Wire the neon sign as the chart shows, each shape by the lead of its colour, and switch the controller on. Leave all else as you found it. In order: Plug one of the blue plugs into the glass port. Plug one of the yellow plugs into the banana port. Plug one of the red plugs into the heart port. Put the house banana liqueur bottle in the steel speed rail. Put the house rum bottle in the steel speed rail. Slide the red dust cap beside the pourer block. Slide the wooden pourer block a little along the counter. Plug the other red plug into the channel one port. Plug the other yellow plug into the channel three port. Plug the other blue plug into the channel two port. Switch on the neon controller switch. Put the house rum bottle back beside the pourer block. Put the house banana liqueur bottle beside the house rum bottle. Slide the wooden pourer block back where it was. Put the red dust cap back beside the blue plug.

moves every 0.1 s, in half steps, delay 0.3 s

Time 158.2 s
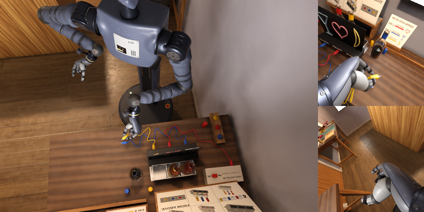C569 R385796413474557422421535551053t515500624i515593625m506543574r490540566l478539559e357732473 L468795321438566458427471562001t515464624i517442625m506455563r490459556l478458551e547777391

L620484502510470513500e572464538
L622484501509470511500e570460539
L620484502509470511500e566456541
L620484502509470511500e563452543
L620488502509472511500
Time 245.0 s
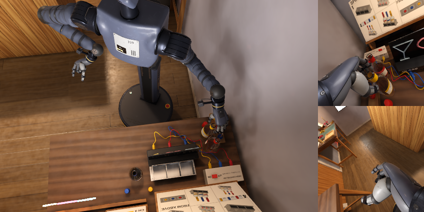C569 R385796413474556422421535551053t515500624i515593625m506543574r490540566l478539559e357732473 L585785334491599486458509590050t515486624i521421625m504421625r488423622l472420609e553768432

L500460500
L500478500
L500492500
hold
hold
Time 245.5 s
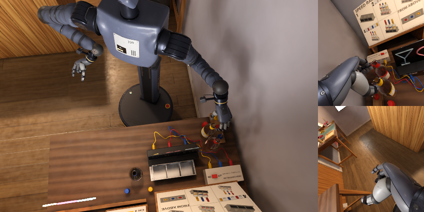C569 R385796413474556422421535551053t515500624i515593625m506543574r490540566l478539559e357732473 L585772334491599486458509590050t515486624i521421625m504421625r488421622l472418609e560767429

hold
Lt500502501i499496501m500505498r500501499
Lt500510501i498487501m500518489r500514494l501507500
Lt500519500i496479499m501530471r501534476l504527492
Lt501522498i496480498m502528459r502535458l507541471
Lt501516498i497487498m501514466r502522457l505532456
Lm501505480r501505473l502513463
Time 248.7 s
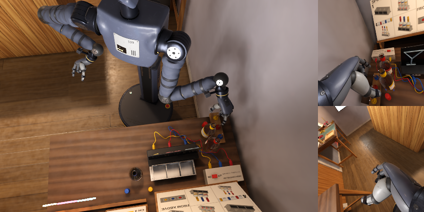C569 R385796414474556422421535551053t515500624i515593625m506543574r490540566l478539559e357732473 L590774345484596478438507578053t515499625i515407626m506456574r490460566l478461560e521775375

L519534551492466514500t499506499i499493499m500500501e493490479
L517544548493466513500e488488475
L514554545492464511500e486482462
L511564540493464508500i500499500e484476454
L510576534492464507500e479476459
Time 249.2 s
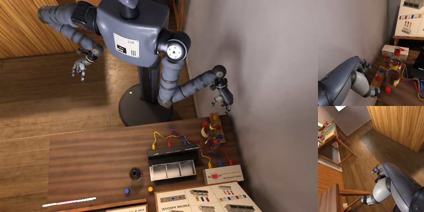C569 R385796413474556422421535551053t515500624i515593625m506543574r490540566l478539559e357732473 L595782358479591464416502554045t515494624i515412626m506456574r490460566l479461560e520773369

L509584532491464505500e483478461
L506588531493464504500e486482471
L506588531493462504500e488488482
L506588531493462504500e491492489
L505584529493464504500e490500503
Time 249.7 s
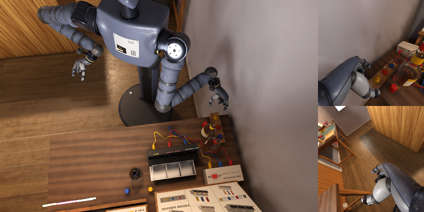C569 R385796413474557422421535551053t515500624i515593625m506543574r490540566l478539559e357732473 L599803369488585449402499520048t515496624i515410625m506456574r490460566l479461560e515767358

L505578525493468504500e480508522
L504568516495474503500e481510527
L504554503498486501500
L502536492500494500500
L501516493
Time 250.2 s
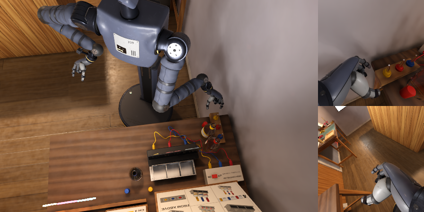C569 R385796413474557422421535551053t515500624i515593625m506543574r490540566l478539559e357732473 L600825375502581441401495490048t515496624i515410625m506456574r490460566l479461560e512767361

hold
hold
hold
hold
hold
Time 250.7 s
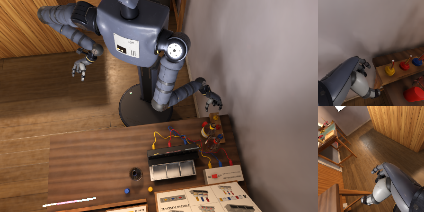C569 R385796413474557422421535551053t515500624i515593625m506543574r490540566l478539559e357732473 L601830374503581441401495487048t515496624i515410625m506456574r490460566l479461560e512768361

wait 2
L502502492
L504502482e507492484
L505504472e510488474
L507504467t500494500i500504500e507488476
L505504472t500493500i500505500e503490485
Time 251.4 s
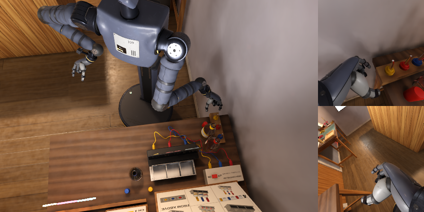C569 R385796413474556422421535551053t515500624i515593625m506543574r490540566l478539559e357732473 L601830373503581441401494487048t515496624i515410625m506456574r490460566l479461560e512767359

L504502482i500505500
Lt500495500i500505500
Lt500495500i500505500
Lt501500500i500505500
Li500505500
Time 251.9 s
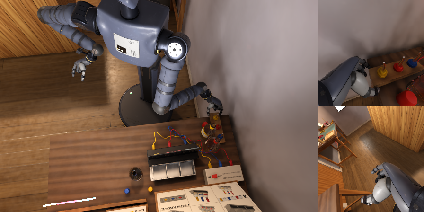C569 R385796413474557422421535551053t515500624i515593625m506543574r490540566l478539559e357732473 L602831366503581441401494487040t515491624i515415625m506456574r490460566l479461560e513765356

Lt500500501i500501500
Lt500488500i501511499m500500498r500500499l500500499
Lt501476497i502522496m500500497r500500497l500500497
Lt502469493i503529493m500500497
L501500497m500500497r500500497l501500497
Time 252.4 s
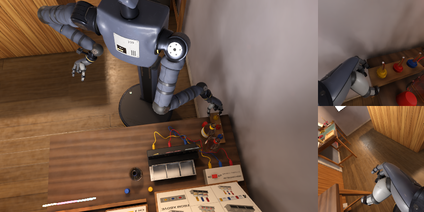C569 R385796413474556422421535551053t515500624i515593625m506543574r490540566l478539559e357732473 L602831366503581441401495487036t515489624i515420625m506456574r490460566l479461560e513765356

L501498490t502469493i504531492m500500497r500500497
L502498483t503469493m500500497l500500498
L504500470m500500497r500500497l500500498
L506500462
L505498460m500500497r500499497l500499498
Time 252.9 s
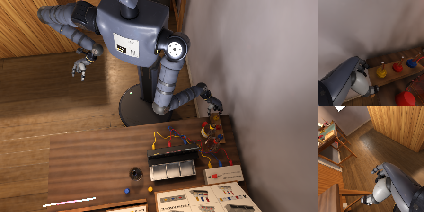C569 R385796413474556422421535551053t515500624i515593625m506543574r490540566l478539559e357732473 L602831365503581441401495487032t514486624i514422625m506456569r490460561l479460555e513764355

L506498462
L505498472m500500497l500499498e506490483
L504500482m500499498r499499498e504492486
L500500491e502496495
Le500498500
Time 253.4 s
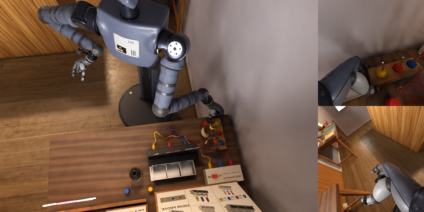C569 R385796413474556422421535551053t515500624i515593625m506543574r490540566l478539559e357732473 L604830356503581441401495487032t514486624i514422625m506456565r491459558l479460553e513761351

Lm500499499r500498499l500499499
L500500500
hold
hold
hold
L502498499
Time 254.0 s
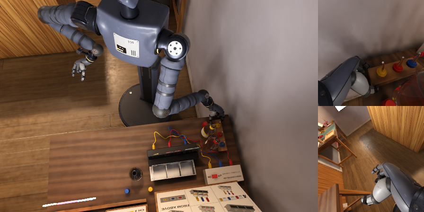C569 R385796413474556422421535551053t515500624i515593625m506543574r490540566l478539559e357732473 L604831354503581441401495487033t514486624i514422625m506454563r490457556l478458551e513760349

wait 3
Lt502484498i502516498
Lt499500500i500501500
Lt500502500i500499500
Lt500502500i500498500
Lt501503500i500497500
Lt501507500i500493500m500501503r500501502l500501501
Lt501505500m500502507r500504504l501503503
Li501497500m500502507r500501505l500501504
Lt500499500m500501507r500501503l500501503
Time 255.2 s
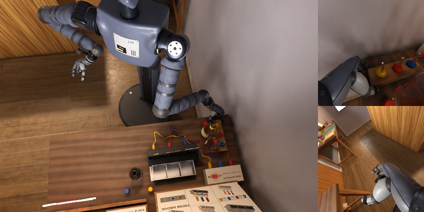C569 R385796413474557422421535551053t515500624i515593625m506543574r490540566l478539559e357732473 L604830354503581441401495487039t514490624i514418625m506454563r490457556l478458551e513760349

Lt500499500m500500505r500499505l501500505
hold
Ll501500504
L498500505m500500501r500500502l500500502
L498498513
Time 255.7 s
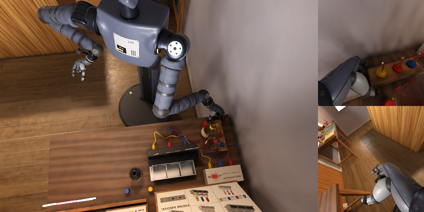C569 R385796413474556422421535551053t515500624i515593625m506543574r490540566l478539559e357732473 L604830354503581441401495487044t515494624i515413625m506457573r490459563l479461558e513760349

L495494528r500501501
L494490547r500501501
L481486552497504499500t500496500i500505500e496512518
L462482542496510497500e482508517
L444482522497516495500t500496500i500505500
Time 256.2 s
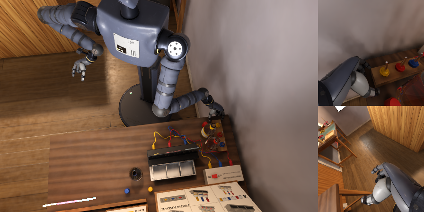C569 R385796413474557422421535551053t515500624i515593625m506543574r490540566l478539559e357732473 L603830358503581441401495487044t515494624i515413625m506457574r490459566l479461560e513761351

L430484502496522493500t500496500
L435488486496520493500t500499500i500503500
L455496473497514495500t501492499i501509499m500500498r500500498l500500499
L477502467t500499500i500502500m500499500r499500500l500501500e482486489
L493504472i500497500m500500501r500500501e499488482
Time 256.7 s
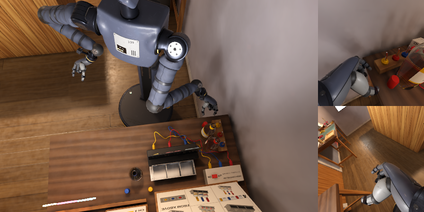C569 R385796413474556422421535551053t515500624i515593625m506543574r490540566l478539559e357732473 L590825365499579439400499500035t515488624i515419625m506457574r490460566l479461560e505763357

L501504481m500500501r500500501l500500501e504492486
Lt500501500e503498494
hold
hold
hold
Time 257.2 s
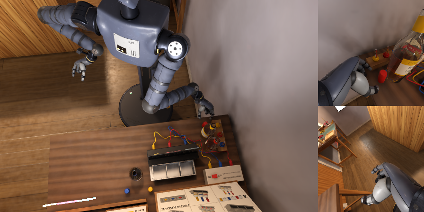C569 R385796413474557422421535551053t515500624i515593625m506543574r490540566l478539559e357732473 L586825358497579438400500505034t515487624i515420625m506456574r490460566l478461560e499760355

L500502491
L498504480e504490486
L497506470e506484478
L499506466t500495500i500504500e507484476
L499506473i500505500e504488482
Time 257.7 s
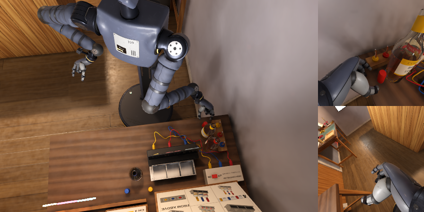C569 R385796413474556422421535551053t515500624i515593625m506543574r490540566l478539559e357732473 L585826357497579438400500505034t515487624i515420625m506456574r490460566l478461560e499760355

L497504483t500495500e503492489
Lt500496500i500504500
L501500497t500496500i500504500
Lt500496500i500504500
Lt500496500i500504500
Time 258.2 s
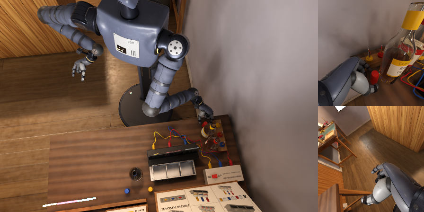C569 R385796413474557422421535551053t515500624i515593625m506543574r490540566l478539559e357732473 L585827351497579438400500505026t515481624i515425625m506456574r490460566l478461560e500756349

Lt500496500i500504500
Lt500496500i500504500
Lt500496500i500504500
Lt500496500i500504500
Lt500495500i500504500
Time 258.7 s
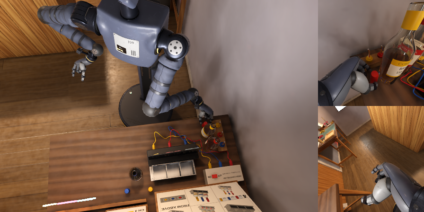C569 R385796413474557422421535551053t515500624i515593625m506543574r490540566l478539559e357732473 L585827350497579438400500504017t515475624i516431625m506457574r490460566l478461560e500756349

Lt500495500i500504500
Lt500497499i500503499l501500499
Lt500497499i500504499m500500498r500500497l501500498
Lt500494499i500506499m500500497l501500497
Lt500494499m500500497r500500497
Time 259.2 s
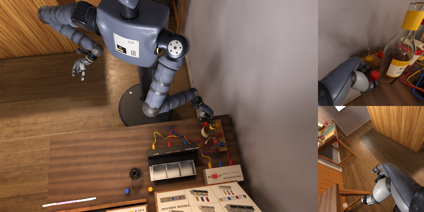C569 R385796413474556422421535551053t515500624i515593625m506543574r490540566l478539559e357732473 L585827350497579438400500504011t515472625i515434626m506457574r490460566l479461560e500756349

L500498500500502500500m500500497r500499497l500500498
L495488503
L489480504501504502500m500500497r500499498l500499498
L472480499501516502500i501506498e489498504
L458486494500528500500t500494498e487502510
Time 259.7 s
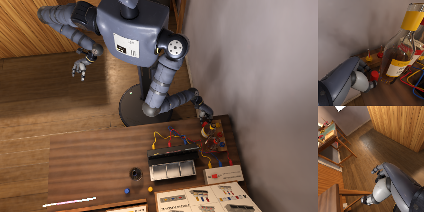C569 R385796413474556422421535551053t515500624i515593625m506543574r490540566l478539559e357732473 L584826351497579438400500505011t515471625i515435626m506456570r490459562l479461556e500756350

L449494492500534500500r500500499e489504513
L448498485500536500500t500493498m500500499l500500499e491502509
L448502476498536501500i501506499e494496501
L449502466498532501500t500492499i501507499m500500499r500499499e493488492
L455504456500522500500l500499499e492480482
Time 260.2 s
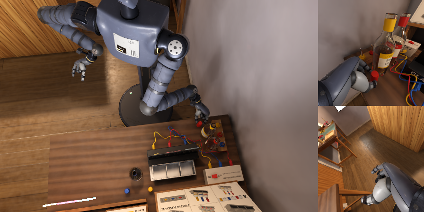C569 R385796413474556422421535551053t515500624i515593625m506543574r490540566l478539559e357732473 L573823349482579442404500529011t515471624i515435625m507456568r490459560l479460555e496756351

L465508453500516500500m500500499e492478477
L480512468i501508498r499500499
L492514486
L499514498m500499499
L501510502t501492498l500500499
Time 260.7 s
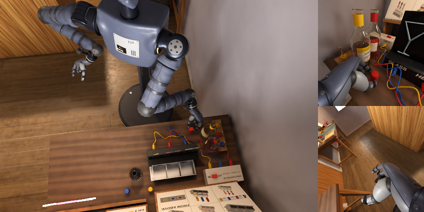C569 R385796413474557422421535551053t515500624i515593625m506543574r490540566l478539559e357732473 L562825339471579446412500547010t515471625i515435626m507456566r490458559l478459553e495751348

Lr500499499
Lm500500499
hold
hold
Lt500494498i501506498
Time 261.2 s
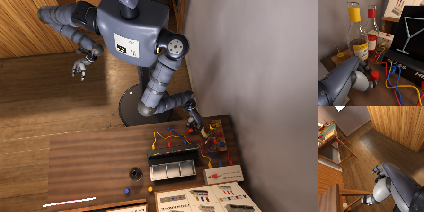C569 R385796413474556422421535551053t515500624i515593625m506543574r490540566l478539559e357732473 L562827339471579446412500547011t515471625i515435626m507455565r490458558l478459553e495752348

L500502500t500498500i500502500
Lt500501500i500499500
Lt500502500i500498500
Lt500503500i500497500
Lt500504500i500496500
Lt500510500i500490500m500499503r500500502l501502502
Li500492500m500501507r500502506l501502503
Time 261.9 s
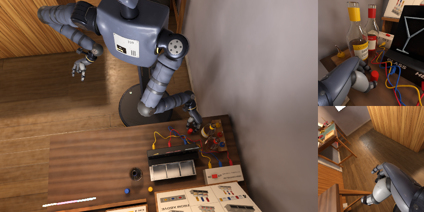C569 R385796413474556422421535551053t515500624i515593625m506543574r490540566l478539559e357732473 L562827339471579446412500547014t515473625i515433626m507455564r490457558l478459552e495752348

Lm500501507l500501503
Lm500501505r500500503l500500502
Lm499500503r500500502l500500502
Lr500500502
Lr500501502l501500502
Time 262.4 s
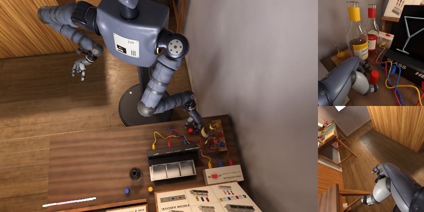C569 R385796413474556422421535551053t515500624i515593625m506543574r490540566l478539559e357732473 L562827339471579446412500547028t515483625i515423626m507456572r490459563l478461556e495752348

Lm500500501
Ll501500502
Lr500500501
L501500502
L504498507
L506494515
L510486531
L514480545498502501500
L516474553497502502500
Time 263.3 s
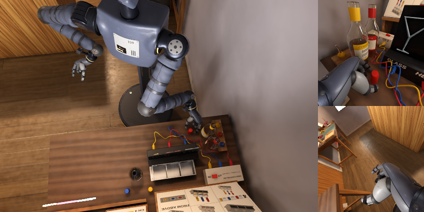C569 R385796413474557422421535551053t515500624i515593625m506543574r490540566l478539559e357732473 L562827339471579446412500547029t515483625i515423626m506456574r490460566l479461559e495752349

L520470556493504504500t500503500i500497500e516536537
L522462561490508506500t500511500i500489500
L525456566486510508500t500518500i500482500
L526454563486510508500
L525456557489510509500t500509499i500492499
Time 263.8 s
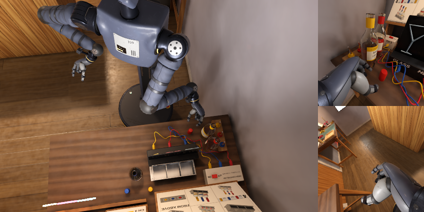C569 R385796413474557422421535551053t515500624i515593625m506543574r490540566l478539559e357732473 L566821351469577444412500548029t515484625i515423626m506456574r490460566l479461559e497759355

L518466545490510508500
L513476532491508505500
L506488515
hold
L500500500
